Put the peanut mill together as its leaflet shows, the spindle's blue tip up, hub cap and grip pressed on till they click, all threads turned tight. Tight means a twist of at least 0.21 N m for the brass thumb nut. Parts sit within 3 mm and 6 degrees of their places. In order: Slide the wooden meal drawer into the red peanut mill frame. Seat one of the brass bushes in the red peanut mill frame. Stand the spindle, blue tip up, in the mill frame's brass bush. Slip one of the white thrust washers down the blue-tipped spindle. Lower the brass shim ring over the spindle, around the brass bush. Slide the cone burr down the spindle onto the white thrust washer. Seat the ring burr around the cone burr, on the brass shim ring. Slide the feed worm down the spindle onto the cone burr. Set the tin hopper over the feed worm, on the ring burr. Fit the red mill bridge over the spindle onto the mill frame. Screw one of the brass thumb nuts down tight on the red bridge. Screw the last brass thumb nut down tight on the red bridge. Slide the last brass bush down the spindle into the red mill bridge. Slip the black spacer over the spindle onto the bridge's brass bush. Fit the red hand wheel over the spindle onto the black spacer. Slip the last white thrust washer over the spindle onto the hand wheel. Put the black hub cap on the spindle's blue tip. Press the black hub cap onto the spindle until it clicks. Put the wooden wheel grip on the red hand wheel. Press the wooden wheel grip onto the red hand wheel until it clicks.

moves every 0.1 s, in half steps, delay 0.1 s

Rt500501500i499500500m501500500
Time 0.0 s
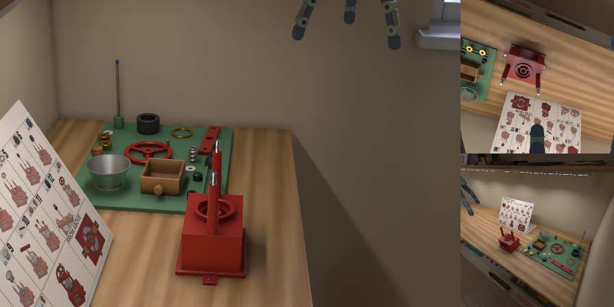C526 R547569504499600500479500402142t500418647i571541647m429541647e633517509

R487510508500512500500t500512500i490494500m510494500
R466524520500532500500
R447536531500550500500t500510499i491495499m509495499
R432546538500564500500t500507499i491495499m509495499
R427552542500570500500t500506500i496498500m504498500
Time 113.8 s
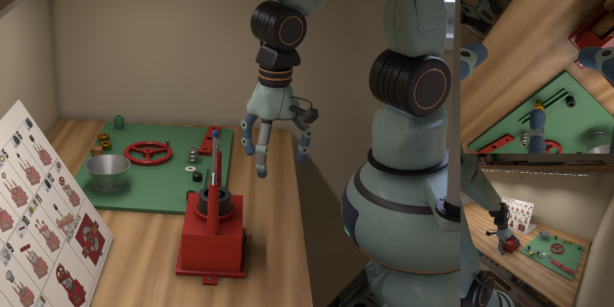C526 R522640533500600499402500482090t500441647i544525647m456525647e578518564

R466520601503508500500t500509500i490494500m511494500
R462520600502508501500t500508500i489494500m511494500
R458520600502508501500t500511500i489494500m511494500
R451520598503508500500t500512500i495497500m505497500
R447522594503510500500t500513500i495497500m505497500
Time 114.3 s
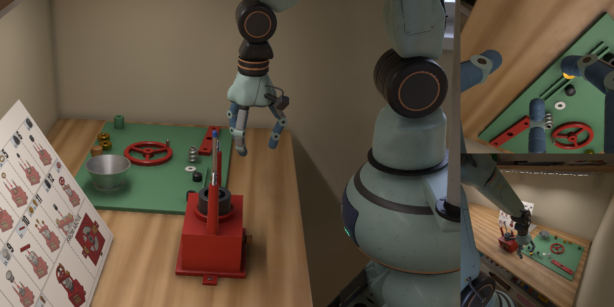C526 R512645563500600499400500490053t500458647i527515647m473515647e569519564

R440522590503508502500t500513500
R435520584503508502500t500505498i492495497m508496497
R426518571502508501500t500516493i478487489m522488489
R420518556502508501500t500507498i493496497m507496497
R429512531502506501500t500515495i486492493m514492493
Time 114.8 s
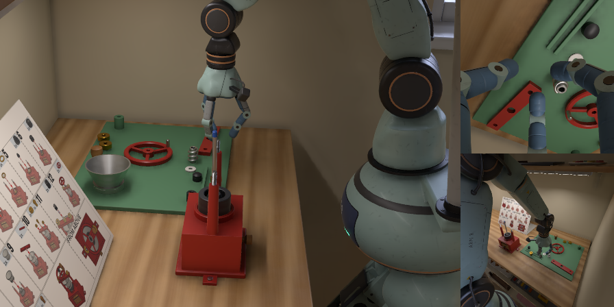C526 R494651585500600499400500498017t500477643i512507641m488507641e551526571

R449506511502504501500t500494504i513507506m487507506
R476502500t500493504
Rt500491504
R498500499
hold
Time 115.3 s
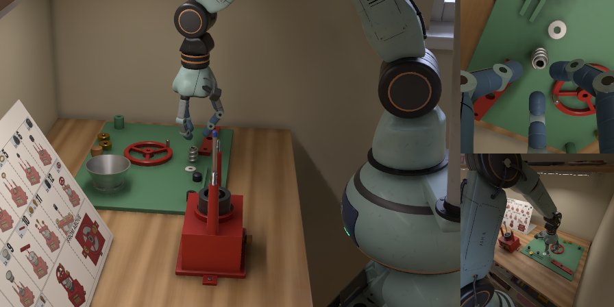C526 R485652588500600500400500501035t500474647i522512646m478512646e546529572

R498504499
R497524498i500501500
R497546498
R498548499
R498536499
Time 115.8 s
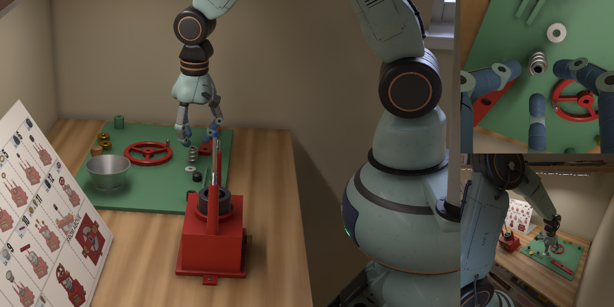C526 R485657588500600500400500501037t500473647i523513647m477513647e543531572

R501520498
hold
hold
hold
Rt500505500i496497500m504498500
hold
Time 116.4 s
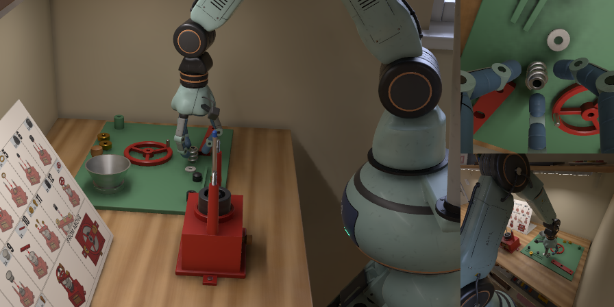C526 R485662587500600500400500501037t500473647i523513647m477513647e539533573

Rt500505500i496497500m504498500
Rt500505500i495497500m504498500
Rt500505500i495498500m504498500
Rt500505500i495498500m504497500
Rt500505500i495497500m504497500
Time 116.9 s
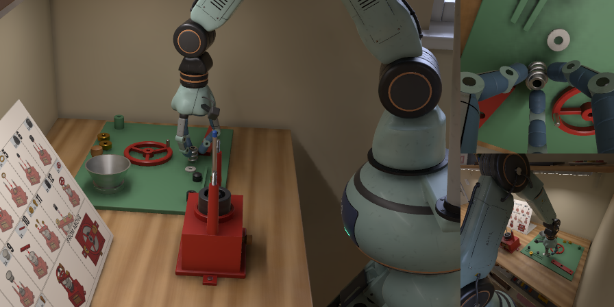C526 R485662587500600500400500501022t500481647i517509647m483510647e539533573

Rt500502499i497498499m503498499
Rt500506496i492495495m508496495
Rt500510494i487492492m513493492
R501488491t500511495i487492492m514493493
R503464475m513493493
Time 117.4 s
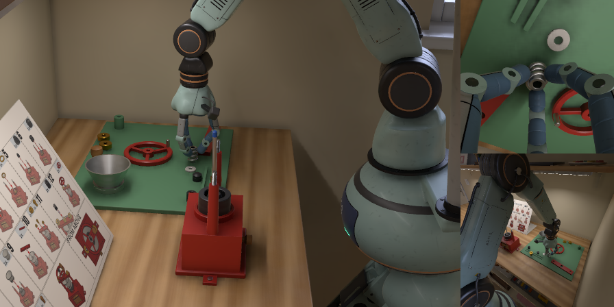C526 R485662587500600500400500501018t500484646i514509646m485509646e540533573

R506444453
R511434432500502500500
R513430419
R512430416
R512434416
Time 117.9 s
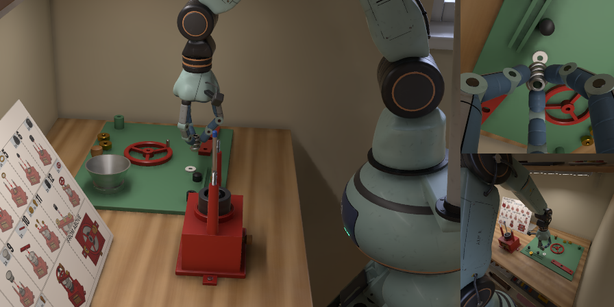C526 R487645571499600500400499501017t500484646i514508646m485509646e554525565

R512434413498502499500
R513436414
R512436413
R512436413
R513436411
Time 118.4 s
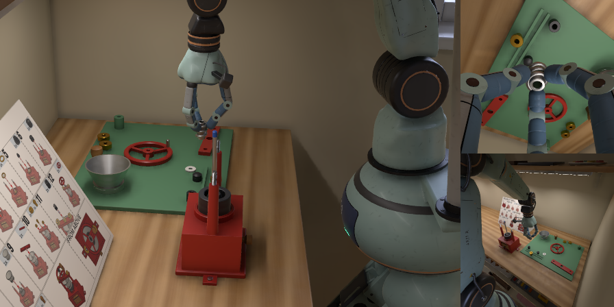C526 R491628547500600500400500502017t500484646i514508646m485509646e565520561

R513438411500502500500
R511436410
R511438410
R511440410
R511442410498502499500
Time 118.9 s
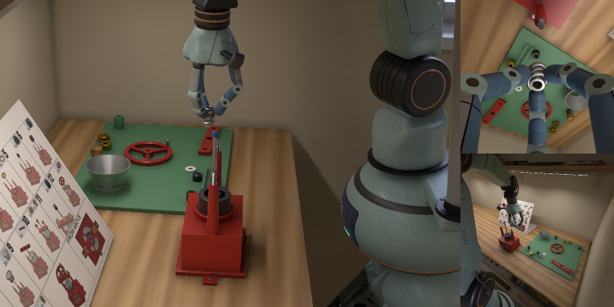C526 R495610523499600501400499503017t500484646i514508646m485509646e568520558

R513446411
R511458425
R508474442
R504488466
R502494487
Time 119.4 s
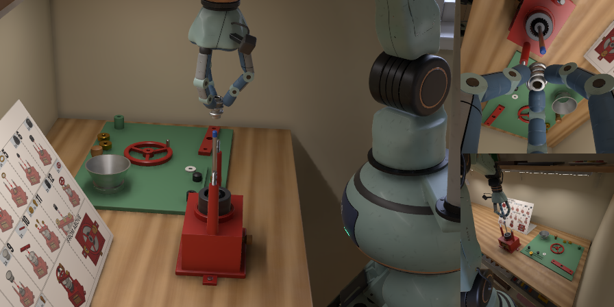C526 R498599503500600500400500504017t500484646i514508646m485509646e566521554

hold
Ri488491493m513494493
hold
R497510500498500499500
R496528499497500498500
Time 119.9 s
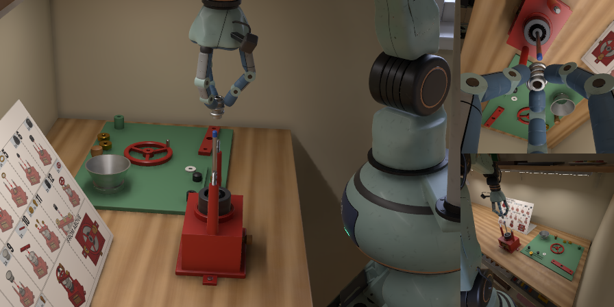C526 R498599502500600500400500504017t500484646i514508646m485509646e566521554

R494532501497500498500
R497524500
R500522500
R500530500
R500544500
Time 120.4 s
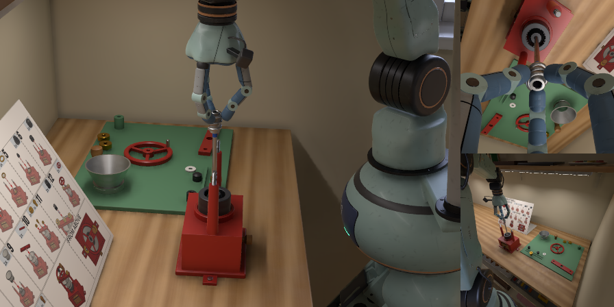C526 R497606502501600498400501504017t500484646i514508646m485509646e564521553

R502554501
R502558501
R502560501
R502560501
R502562501
